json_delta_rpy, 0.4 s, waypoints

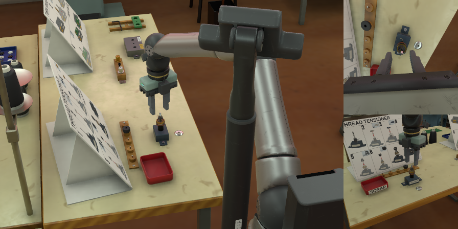R 628 182 113, 0 0 -100, 36 -93 0, 39. Camera -858 427 1143, 80 -15 -57, -20 -98 -2

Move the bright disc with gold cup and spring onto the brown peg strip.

{"arm": {"position": {"x": -1.0, "y": -2.7, "z": -45.4}, "rotation": {"roll": -0.4, "pitch": 0.1, "yaw": -0.1}}}
